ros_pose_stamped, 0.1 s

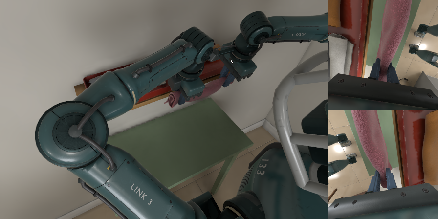R 420 -87 413, 25 -1 -97, 97 1 25, 16. L 416 88 413, 24 0 -97, -97 0 -24, 18. Base. Camera 53 316 836, 60 -29 -75, -44 -90 -1
right_pose: {position: {x: 0.4197, y: -0.0873, z: 0.4129}, orientation: {x: 0.699, y: 0.703, z: 0.087, w: 0.093}}
right_gripper: {position: 0.0163}
left_pose: {position: {x: 0.4164, y: 0.0884, z: 0.4132}, orientation: {x: -0.701, y: 0.702, z: -0.085, w: 0.087}}
left_gripper: {position: 0.0177}
base: {forward: 0.0000, left: 0.0000, turn_left: 0.000}

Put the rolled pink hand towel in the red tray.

right_pose: {position: {x: 0.4270, y: -0.1317, z: 0.4359}, orientation: {x: 0.699, y: 0.703, z: 0.091, w: 0.095}}
right_gripper: {position: 0.0136}
left_pose: {position: {x: 0.4237, y: 0.0431, z: 0.4372}, orientation: {x: -0.701, y: 0.701, z: -0.093, w: 0.091}}
left_gripper: {position: 0.0151}
base: {forward: 0.0000, left: -0.0001, turn_left: 0.000}
